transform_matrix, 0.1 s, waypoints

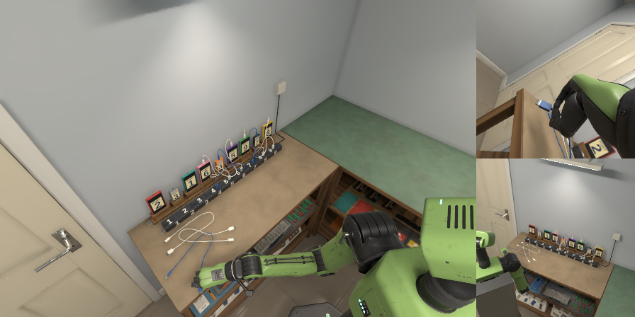R 561 -228 69, 56 -29 -78, 82 29 48, 0, tips 17 37 107, 19 51 108, 7 45 63, -10 43 55. Base. Camera 426 104 1041, -6 -70 -72, -99 11 -3
matrix: -0.088 0.825 0.559 0.561 0.911 0.293 -0.289 -0.228 -0.402 0.484 -0.777 0.069; gripper: 0.000; thumb: 0.017 0.037 0.107; index: 0.019 0.051 0.108; middle: 0.007 0.045 0.063; ring: -0.010 0.043 0.055
base: 0.000 0.000 0.000

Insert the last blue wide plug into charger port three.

matrix: -0.123 0.717 0.686 0.530 0.777 0.500 -0.383 -0.235 -0.617 0.485 -0.619 0.079; thumb: 0.020 0.058 0.093; index: 0.023 0.034 0.094; middle: 0.007 0.044 0.064; ring: -0.010 0.043 0.056
base: 0.000 0.000 -0.001
